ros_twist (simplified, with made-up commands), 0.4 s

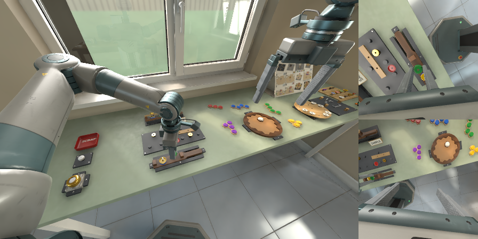R 501 -286 321, 0 0 -100, 0 -100 0, 128. L 434 62 61, 0 0 -100, -100 0 0, 31. Camera 138 6 539, 73 7 -67, 9 -100 0

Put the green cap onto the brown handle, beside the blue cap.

right_twist: {linear: {x: 0.000, y: 0.000, z: 0.000}, angular: {x: 0.00, y: 0.00, z: 0.00}}
right_gripper: {position: 0.128}
left_twist: {linear: {x: -0.001, y: 0.000, z: -0.057}, angular: {x: -0.02, y: 0.00, z: 0.02}}
left_gripper: {position: 0.028}
